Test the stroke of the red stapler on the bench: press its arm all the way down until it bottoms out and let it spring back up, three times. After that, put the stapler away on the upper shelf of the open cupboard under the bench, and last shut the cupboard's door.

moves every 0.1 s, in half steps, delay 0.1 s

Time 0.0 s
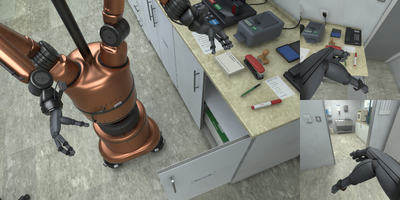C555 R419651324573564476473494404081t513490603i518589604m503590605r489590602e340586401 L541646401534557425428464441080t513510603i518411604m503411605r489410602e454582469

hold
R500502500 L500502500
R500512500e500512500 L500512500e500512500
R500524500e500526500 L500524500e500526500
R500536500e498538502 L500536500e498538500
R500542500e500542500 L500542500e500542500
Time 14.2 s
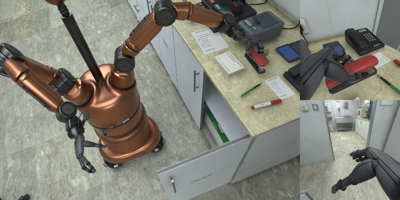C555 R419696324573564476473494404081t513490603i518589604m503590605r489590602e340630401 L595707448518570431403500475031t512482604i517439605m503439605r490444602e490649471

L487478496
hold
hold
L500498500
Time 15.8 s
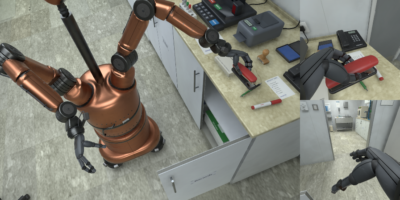C555 R419696324573564476473494404081t513490603i518589604m503590605r489590602e340630401 L573699418527570434407500463031t512482604i517439605m503439605r490444602e473635464

L480494469500496500500e483494475
L481496473500496500500e486494478
L472494459500494500500e484492481
L454490433500492500500e483492485
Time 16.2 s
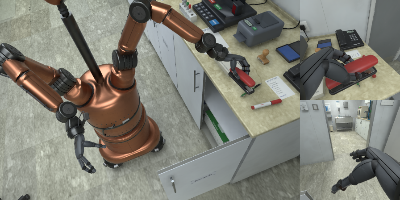C555 R419696324573564476473494404081t513490603i518589604m503590605r489590602e340630401 L569698411529570434408500460030t514482605i517439605m503439605r489445602e470633459

L440492414502490500500
L435494409502488500500t501485496i501509498
L434502411500486500500
L432510413500484500500
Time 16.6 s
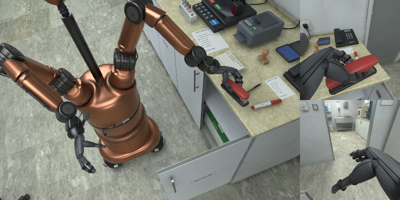C555 R419696324573564476473494404081t513490603i518589604m503590605r489590602e340630401 L556697391535570438413500451030t514482605i518439605m503439605r489445602e465631452

L430528424500480500500
L429550438500474500500
L435568460500472500500
L444584484500472500500
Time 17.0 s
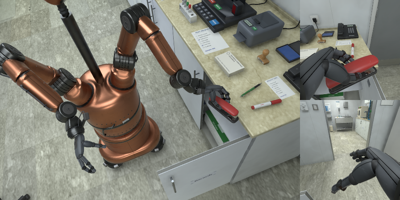C555 R419696324573564476473494404081t513490603i518589604m503590605r489590602e340630401 L543705378544570444422500438030t513482604i518439605m503439605r489445602e463632441

L456594506500472500500
L466598523500472500500
L472598534500474500500
L477598541500476502500e493544430
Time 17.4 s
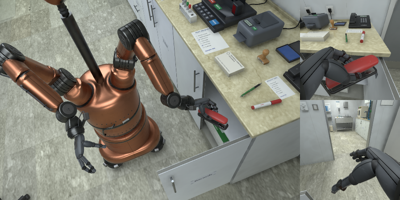C555 R419696324573564476473494404081t513490603i518589604m503590605r489590602e340630401 L534726380555570454436500423030t513482604i518439605m503439605r489445602e459638424

L480598545500476502500e495550430
L480596543500476500500e502556435
L479596541500476500500e506562438
L480596543500476500500t500485496r501501500
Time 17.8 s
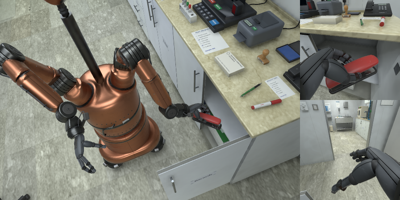C555 R419696324573564476473494404081t513490603i518589604m503590605r489590602e340630401 L530747389563570465451500413030t513482604i518439605m503439605r489445602e459649409

L480594543500476502500
L480594543500476502500
L480596543500476500500
L482596542500476500500
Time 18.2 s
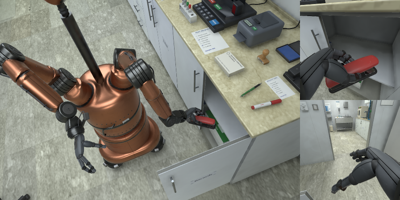C555 R419696324573564476473494404081t513490603i518589604m503590605r489590602e340630401 L526768399568570476467500406030t512482604i518439605m503439605r489444602e461665397

L488596541500478502500
L496596542500480502500
L510594543500486500500
L527592544500492500500
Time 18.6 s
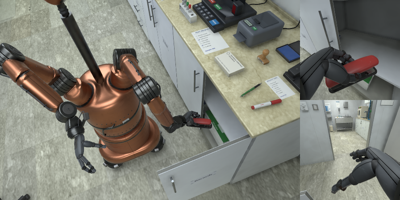C555 R419696324573564476473494404081t513490603i518589604m503590605r489590602e340630401 L525792409571570488483500401030t512482604i518439605m503439605r489444602e467689390

L548582539500500500500
L568570536500506500500
L583556529500514500500t503484497i499509499e530570517
L594540522498522502500e533558522
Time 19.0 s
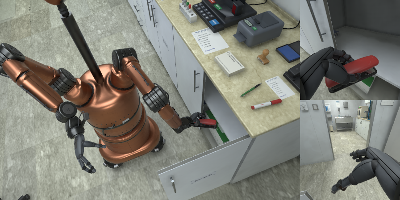C555 R419696324573564476473494404081t513490603i518589604m503590605r489590602e340630401 L536807416571570487481501402030t512482604i518439605m503439605r489444602e473703391

L601524517498528502500
L607514514500528500500
L608510512500530500500
L606510510500530500500
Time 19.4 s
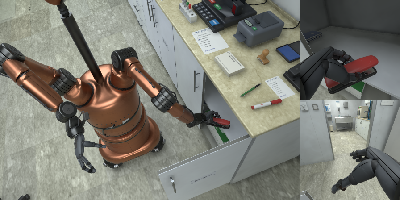C555 R419696324573564476473494404081t513490603i518589604m503590605r489590602e340630401 L558813420566570474463500407030t513482605i518439606m503439605r489445602e481715398

L600510509500528500500
L591512509500526498500
L575518508500522498500
L558526507500516500500
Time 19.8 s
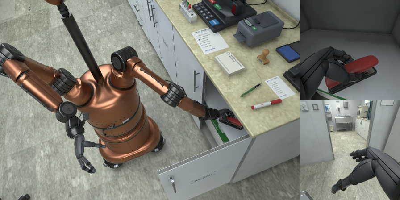C555 R419696324573564476473494404081t513490603i518589604m503590605r489590602e340630401 L579817422560570461445500416030t514482605i518439606m503439605r489445602e491723409

L542532504500510500500
L527532505
L515522503
L506508499t501485496
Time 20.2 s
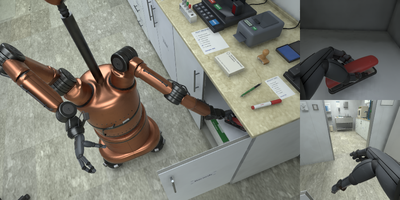C555 R419696324573564476473494404081t513490603i518589604m503590605r489590602e340630401 L586824423557570458440500420030t514482605i518439606m503439605r489445602e495734419

hold
L500498500
hold
L498500500
L500504500
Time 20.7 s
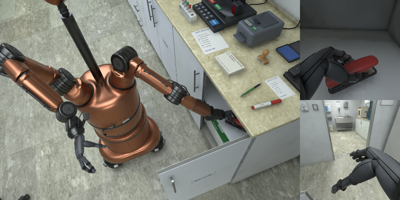C555 R419696324573564476473494404081t513490603i518589604m503590605r489590602e340630401 L587825423558570458440500420030t513482604i518439606m503439605r489445602e495736421

L500508500
L500510502
L500510500
L500510500
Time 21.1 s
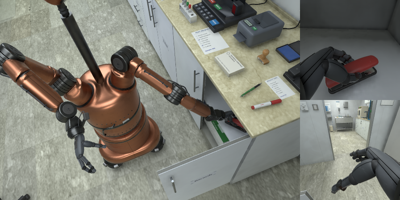C555 R419696324573564476473494404081t513490603i518589604m503590605r489590602e340630401 L587827423558570458440500420030t513482604i518439606m503439605r489445602e494739422

L498510500
L498510500
L500508500
L500508500
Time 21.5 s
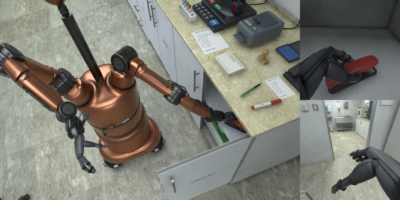C555 R419696324573564476473494404081t513490603i518589604m503590605r489590602e340630401 L587830423558570458440501420030t513482604i518439606m503439605r489445602e494742425

L500510500
L500496500
L498494500
Lt499485497i499510498m501504499
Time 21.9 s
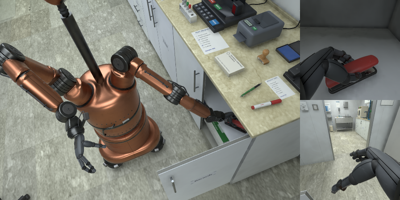C555 R419696324573564476473494404081t513490603i518589604m503590605r489590602e340630401 L587830423558570458440500420030t514482604i518438606m503439605r490445602e494742425

hold
L500498500
hold
R502502500500498500500t500506501i500494501m500493500r500493500 Lt500489497i500507498m500503499
R511510496500494502500t500512501i500488501m500488500r500488500 L500500500t500497500i500502500m500501500
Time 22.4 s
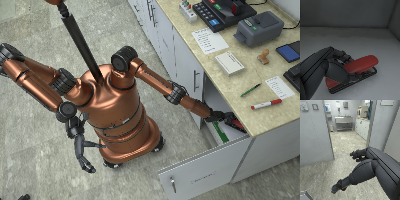C555 R420696324573564476474494404081t513491604i518587605m503588605r489588602e340630401 L587830423558570458440500420031t513482605i518439606m504439605r489445602e494742425

R522518490500488502500t500513501i500487501m500488500r500488500 Lt500501500i500499500m500499500r500499500
R532528486501480504500t500512500i500489500m500488500r500488500 Lt500503500i500496500m500496500r500496500
R537534483501476504500t500511500i500489500m500488500r500488500 Lt500505500i500495500m500494500r500494500
R541536482501476504500t500512500i500490500m500488500r500488500 Lt500513500i500488500m500487500r500482500
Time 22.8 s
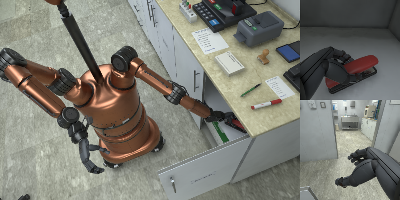C555 R425701322573566484485494401055t513505605i518572606m503573605r490573602e342632396 L587830423558570458440500420036t513484605i518436606m504436606r489442602e494742425

R541538482501476506500t500511500i500489500m500488500r500488500 L496496503t500510500i500491500m500491500
R541538482501476506500t500510500i500488500m500488500r500488500 L486486513r500490500
R541538482501474504500t500510500i500487500m500488500r500488500 L474474521
R541536482501474504500t500510500i500493500m500494500r500494500 L459462528
